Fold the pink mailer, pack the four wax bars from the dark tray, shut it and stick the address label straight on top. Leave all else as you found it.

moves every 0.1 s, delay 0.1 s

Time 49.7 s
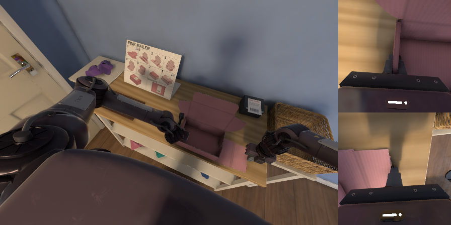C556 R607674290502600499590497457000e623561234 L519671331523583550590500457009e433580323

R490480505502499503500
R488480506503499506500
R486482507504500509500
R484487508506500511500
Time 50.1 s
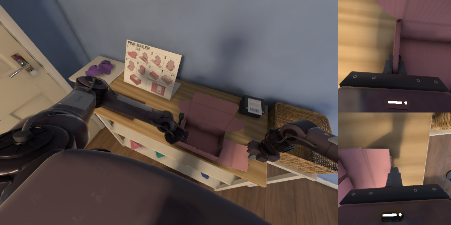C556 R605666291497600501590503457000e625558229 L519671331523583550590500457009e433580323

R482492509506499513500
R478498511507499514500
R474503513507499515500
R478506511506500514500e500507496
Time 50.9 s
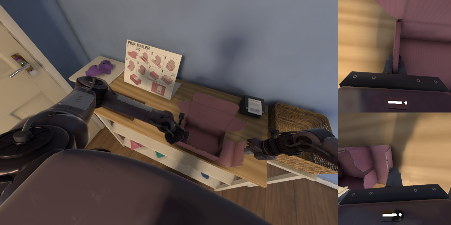C556 R594664296467593516584537460000e626560223 L519671331523584550590500457009e433580323

hold
hold
R497501501
hold
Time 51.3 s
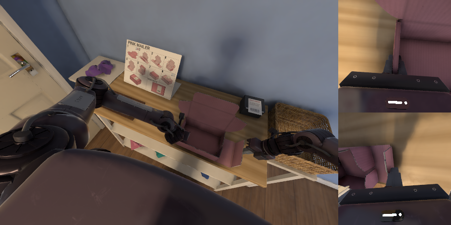C556 R593664297467593517584537461000e626560223 L519671331523584550590500457009e434580323

hold
R496511501499500500500
R494519502499500499500
R494510503501500498500
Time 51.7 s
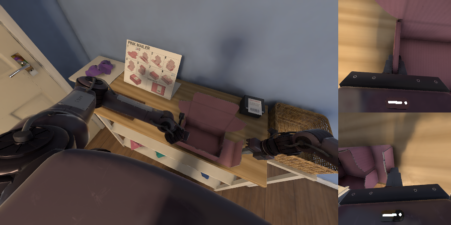C556 R592667297467593516584537460000e625562225 L519671331523584550590500457009e434580323

R494496503503501498520
R491486504505502500500
R488482505507502501540
R487482506510503502540
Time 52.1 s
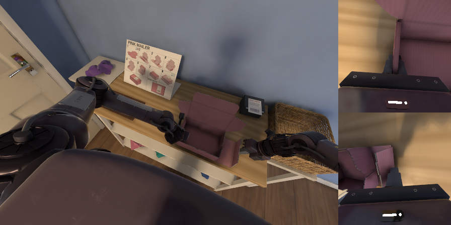C556 R590665298469592522584538460003e626561220 L519671331523584550590500457009e433580323

R487484506513504504540
R486487506513505505531
R484489507512505504500
R481492509511504504500
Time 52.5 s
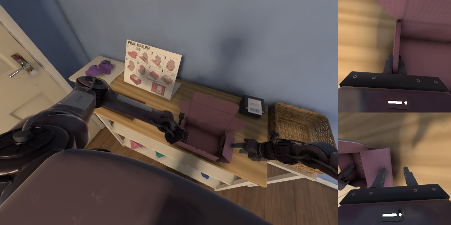C556 R585658301466585541579549463055e627561210 L519671331523584550590500457009e434580323

R477495511509504503500
R472497513506504500500e499504510
R469499514503503495492e498506520
R473501512500503488500e496508527
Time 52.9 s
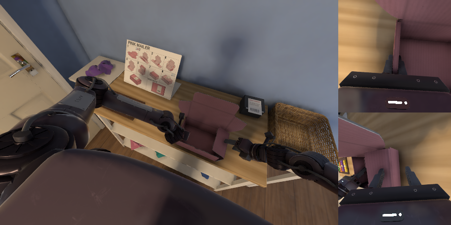C556 R574656306468579553576555464056e627564213 L519671331523584550590500457009e434580323

R479503510498503483495e495507533
R487508507498502481500
R494513503498502480500
R499514500498502480497
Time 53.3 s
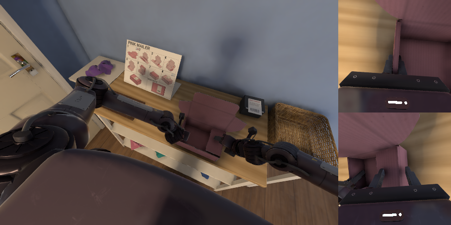C556 R567658309491585553585534460048e624567227 L519671331523584550590500457009e434580323

R501515500498502480483
R504514499498501480500e484511532
R505511498498501482473e484511528
R506509498500501488500
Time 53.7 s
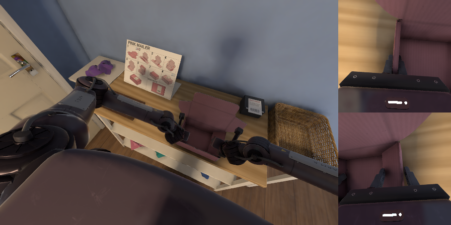C556 R567664308517585550590507458038e618572240 L520671331523584550590500457009e434580322

R504509499503500495490
R505511498502500499490
R506512498500500500490
R504509499499500501490
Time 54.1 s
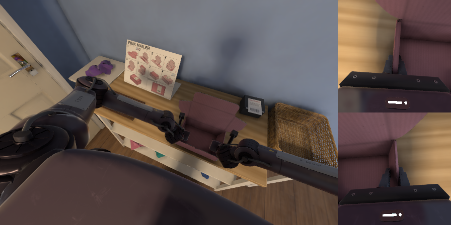C556 R570666308525581553590500457017e618572241 L520671331523584550590500457009e434580323

R503508499
R501512500499499501495
R501519500
R500522500498500501500
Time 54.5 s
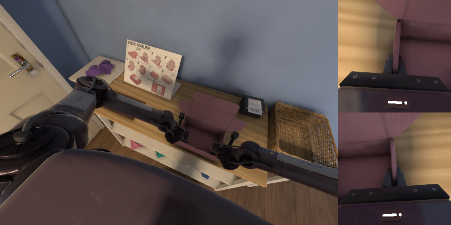C556 R571668308525581554591501457010e618572241 L520671332523584550590500457009e434580323

R500521500
R499522500
R499522500e494503508
R499522501
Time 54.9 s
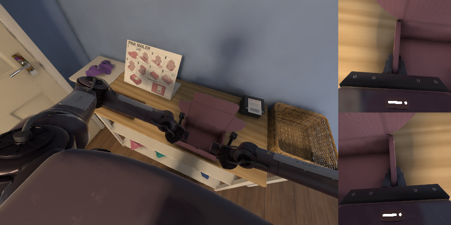C555 R571670308525582552590500457010e617574242 L520671332523584550590500457009e435580324

hold
R500521501
hold
hold
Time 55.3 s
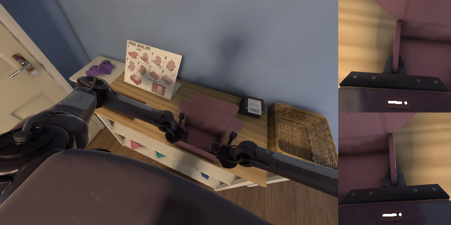C555 R571671308524583550590500457010e617574242 L520671332523584550590500457009e435580324

hold
R499511501502499500516 L501507501503500499517
R499504501 L501503500
R499502501503499499500 L501502500
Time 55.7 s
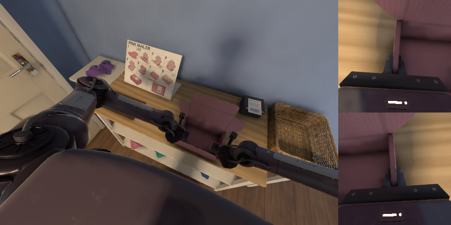C556 R570671307524583550590500457010e617574240 L520671331523584549590500457009e434580322

R498499500 L500499499
R496489493 L497488492
R492476483502499500540e506493491 L492475483503500498540
R490462473501498500500e510491484 L485461479e481496495
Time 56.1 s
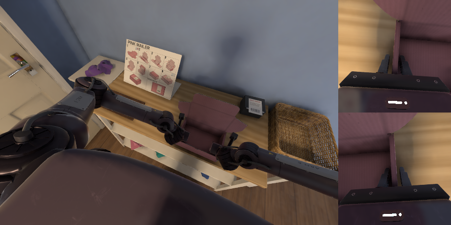C556 R568667303524583551591500458032e618572236 L518667327524583551590500457033e430579320

R494457465499496500500e513489476 L478455482e478497491
R510464459495490499500 L469458499e467486491
R525474456492483500500 L460467517500499501500
R532479455490480501500 L454481524498499502500
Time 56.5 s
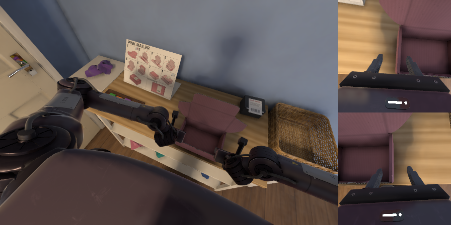C556 R570651288518585550595498469066e627562217 L507649324525582552590500457062e415573316

R533480455489478501500 L450494523496498502500
R532480453489477501500 L445505519494497502500
R533480452489477501500 L441512517493497503500
R534481453489478500500 L439515517492497503500
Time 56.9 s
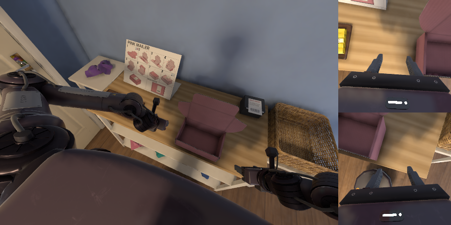C556 R584642268502592539600497502066e622551178 L484648334520586546592500460062e394560303

R533482456490479500500 L440516517492497503500
R526486466492484501500 L442516516492497503500
R517491477494490501500 L444515515493497503500
R509496488496495500500 L457511512495497503500
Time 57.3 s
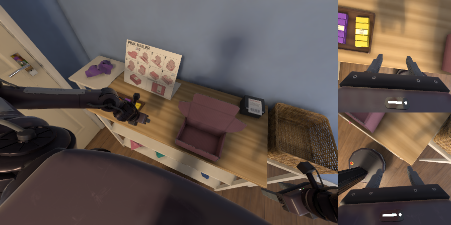C556 R597635252492596526595500530066e614550163 L458654342514592536593500464062e386552292

R504499496 L472507507496498502500
L487503502
L496500500
hold
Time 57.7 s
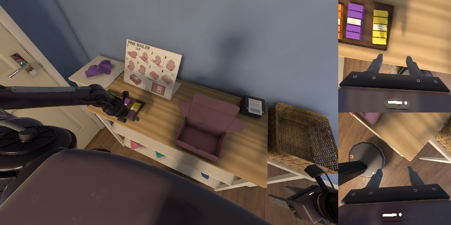C556 R598634250491597523595501532066e614550162 L448657345512594532594500466062e385551289

L500500499
hold
hold
L499500499
R500499498
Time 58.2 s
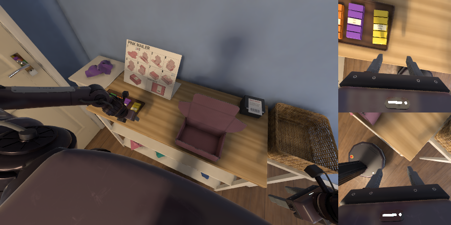C556 R598634250491597523595501532066e614550162 L448657345511594532594500466062e385551290

L499499498
hold
hold
hold
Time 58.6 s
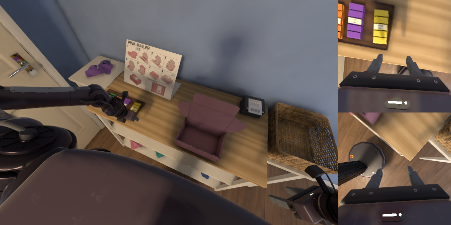C556 R598634249491597523595501532066e613550162 L448657344511594532594500466062e385551289

B503502500
B512509500
B525518500
R498500504 B535525499
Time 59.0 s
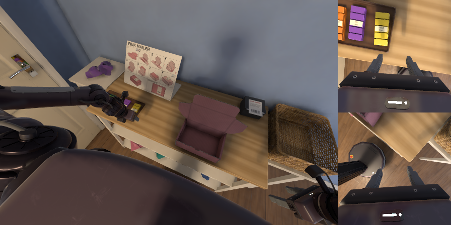C555 R598634251491597524595501532066e613550166 L448656346511594533594501466062e384551293

B539528499
B536526499
B528520500
B515510500
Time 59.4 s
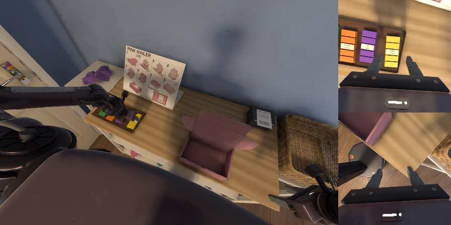C556 R598634248491597522595501532066e614549159 L448658343512594531594500466062e385551286

hold
hold
hold
hold
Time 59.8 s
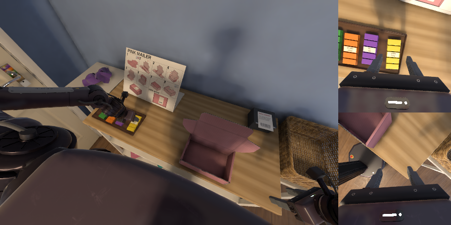C556 R598634250491597524595501532066e613550163 L448656345511594533594500466062e384551291

hold
hold
hold
hold
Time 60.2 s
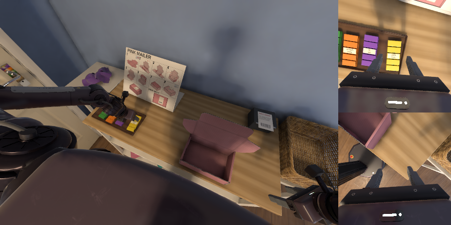C556 R598634249491597523595501532066e614550162 L448657344511594532594500466062e385551289

hold
L500501499
L500509500
L499518500
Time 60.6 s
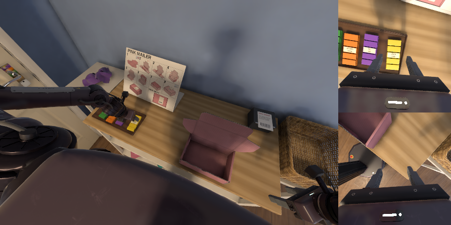C556 R598634250491597523595501532066e613550163 L448658345511594532594500466062e385551290

L499526500
L499529499
L499523499
L499514499
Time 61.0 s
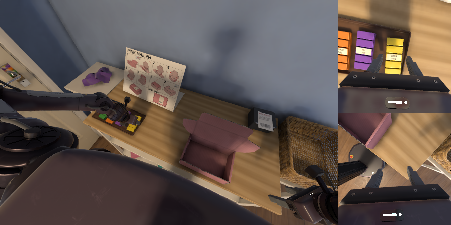C556 R598634249491597523595501532066e613550162 L447670344511594532594500466062e388556294

L500506499
hold
hold
L499502499500500500477
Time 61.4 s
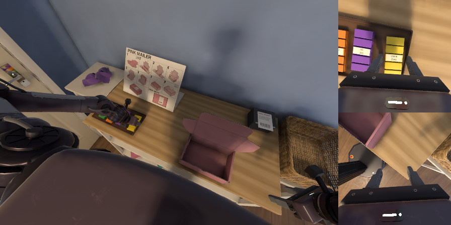C556 R598634250491597523595501532066e613550163 L447671345512594532594500466062e388557295

hold
hold
hold
hold
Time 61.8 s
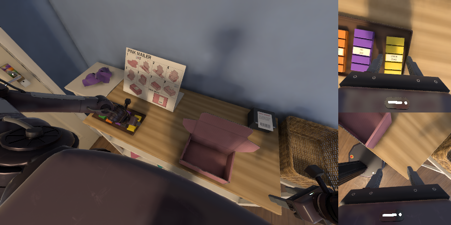C556 R598634250491597523595501532066e613550163 L448671345513594532594499466051e388556295

hold
L498502499
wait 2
L501485498
L506468495500500501500
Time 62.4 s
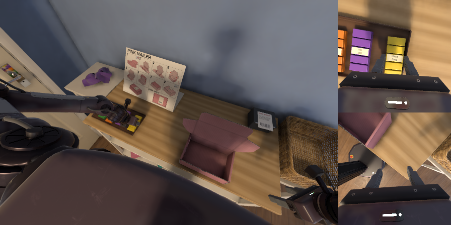C556 R598634250491597523595501532066e613550162 L447671344512594532594499466047e387555294

L516458490500505500500
L524458483500513500500
L536470473500523500500
L546485465500532500500
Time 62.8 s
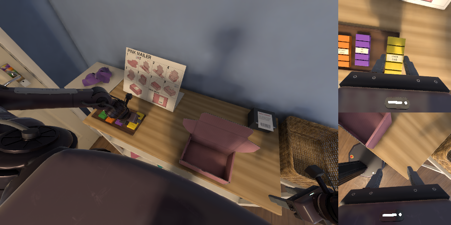C556 R598634250491597523595501532066e613550162 L456654339516594531588500453047e385551290

L552493461500536500500
L553494460500537500500
L552493460500537500500
L551493460500536500500e525519531
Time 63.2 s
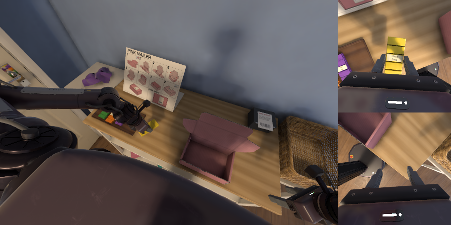C556 R598634250491597523595501532066e613550162 L478650322529594518551500414047e390558298

L551493460499535500500
L553494463500534500500
L555496467500528500500
L557497472500522500500e563522536
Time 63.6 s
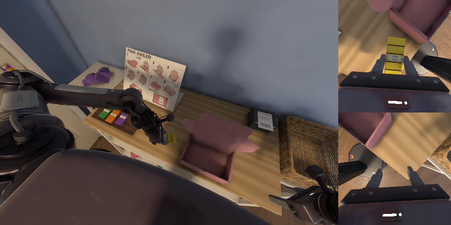C556 R598634250491597523595501532066e613550162 L502648305534594501501500400047e409568315

L559497473500519500500e568517532
L560497474500518500500e572514524
L559499475500517499500e571512515
L555503476500516499500
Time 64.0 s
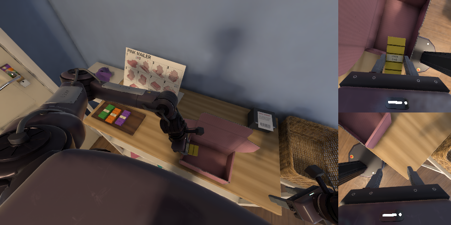C556 R598634249491597523595501532066e613550162 L528647294532594490472500404047e440575325

L542520481500511499500
L527537488500506499500
L514546493500503499500
L506545497
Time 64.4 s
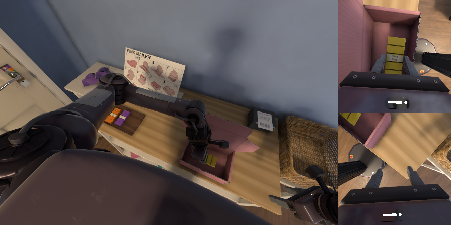C556 R598634249491597523595501532066e612550162 L544658287531594485457500409047e455583323

L501534499
L499521499500499500515e502506496
L498510499
hold
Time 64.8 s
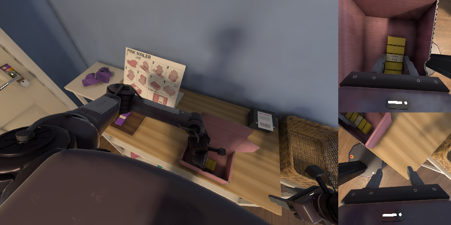C556 R598634249491597523595501532066e613550162 L546672286531594485457499410047e457587320

L498501501
hold
hold
hold
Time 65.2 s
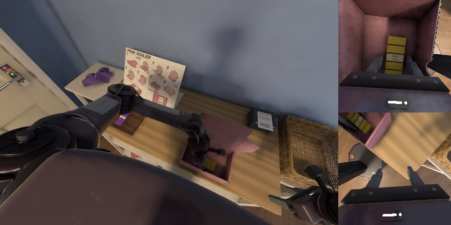C556 R598634249491597523595501532066e613550162 L546672286531594485458500409062e457587320

hold
hold
hold
L498499500
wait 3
L496482501
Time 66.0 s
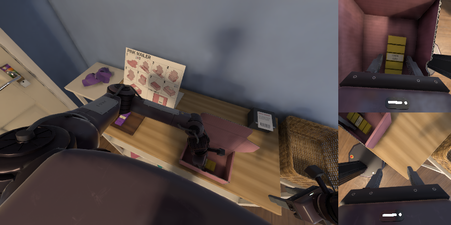C556 R598634249491597523595501532066e613550162 L546672286531594485458500409062e456587320

L493463502
L488451504
L481448506
L466462512e467477509
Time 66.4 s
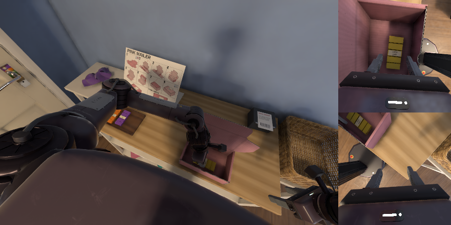C556 R598634249491597523595501532066e612550162 L542655288531594485458500409062e450579324

L451481519e449480503
L441493523e437484494
L437498524e432483486
L437500524500499500500
